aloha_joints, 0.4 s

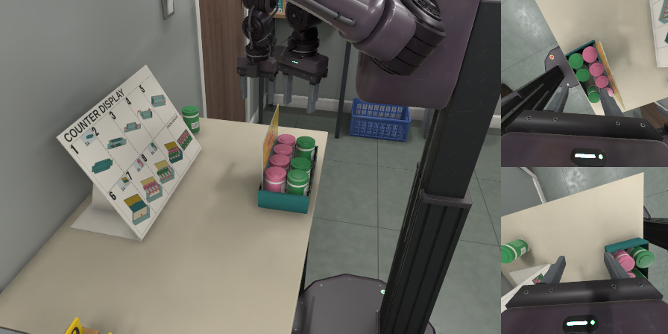R joints 110 41 -122 117 -67 5 82, 411 -170 169, -1 0 -100, -99 16 1, 74. L joints 120 22 -98 140 -71 19 89, 261 46 268, 0 0 -100, 87 -50 0, 60. Torso joints 842. Base. Camera 151 960 712, 20 -80 -57, -97 -24 0
[2.087, 0.388, -1.716, 2.441, -1.233, 0.339, 1.560, 0.55, 1.916, 0.720, -2.125, 2.048, -1.168, 0.089, 1.439, 0.67, 0.842, 0.000, 0.000, 0.000]

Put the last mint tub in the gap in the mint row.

[2.370, 0.560, -1.713, 2.395, -1.239, 0.660, 1.383, 0.55, 1.865, 0.563, -2.197, 1.623, -1.091, 0.221, 0.784, 0.67, 0.841, 0.000, 0.000, 0.000]
